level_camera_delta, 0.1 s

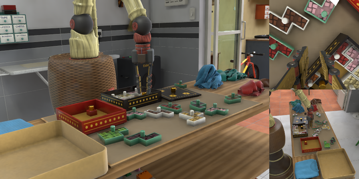R 29 292 1184, -1 100 2, -98 -1 18, 27. Base. Camera 398, -1 24 97, 100 4 0

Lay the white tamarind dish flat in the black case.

R532505444499499499500 B500500500
